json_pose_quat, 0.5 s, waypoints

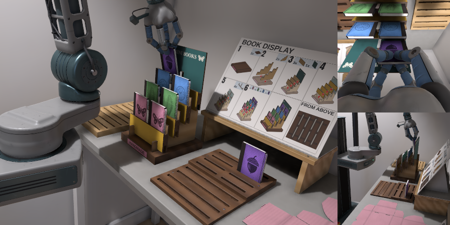R 521 171 337, 35 5 -93, 55 79 25, 11, tips 0 -14 156, 15 0 157, 0 16 157, -16 0 156. Base. Camera 2 -690 492, 50 79 -36, 86 -51 8
{"arm": {"position": [0.521, 0.171, 0.337], "rotation": [0.163, 0.311, 0.933, 0.081], "gripper": 0.011, "thumb": [0.000, -0.014, 0.156], "index": [0.015, 0.000, 0.157], "middle": [0.000, 0.016, 0.157], "ring": [-0.016, 0.000, 0.156]}, "base": [0.000, 0.000, 0.000]}

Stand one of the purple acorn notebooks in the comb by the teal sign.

{"arm": {"position": [0.527, 0.170, 0.326], "rotation": [0.164, 0.315, 0.931, 0.084], "gripper": 0.000, "thumb": [0.000, -0.004, 0.151], "index": [-0.003, 0.001, 0.147], "middle": [0.001, -0.002, 0.147], "ring": [-0.001, 0.001, 0.148]}}
